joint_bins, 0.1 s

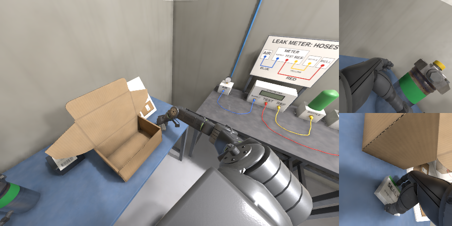R joints 26 45 -28 71 77 -49 -74, 574 -354 15, 30 -17 -94, 50 87 0, 32, tips 13 9 105, 13 70 106, 5 37 57, -8 33 51, -17 34 46. L joints 12 63 -53 96 120 57 40, 531 400 122, 94 -33 0, -33 -94 0, 81, tips 13 19 99, 17 -98 99, 3 -98 100, -10 -99 97, -24 -96 80. Torso joints 772. Base. Head -39 43. Camera 117 -52 647, 57 -47 -68, -63 -77 0

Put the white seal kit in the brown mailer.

128 128 128 128 128 128 129 55 128 128 128 128 128 128 128 128 128 128 128 127 128 128 127 128 128 128 128 128 128 128 255 128 128 128 128 128 128 128 128 128 128 128 128 128 128 128 128 128 128 128 128 128
